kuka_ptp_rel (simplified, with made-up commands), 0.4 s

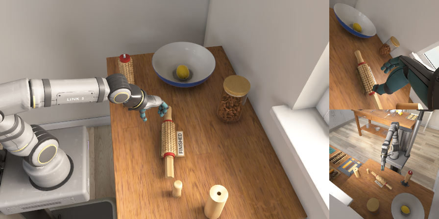R joints -44 -20 -36 124 -8 36 -6, 425 51 202, -1 1 -100, 96 29 0, 44, tips 13 11 105, 20 68 106, 6 68 105. Torso joints 574. Base. Camera 352 -532 924, 12 64 -76, 98 -18 1

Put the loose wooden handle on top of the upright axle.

PTP_REL {A1 -15.50, A2 2.21, A3 -29.87, A4 -3.35, A5 9.47, A6 -2.55, A7 -22.23}
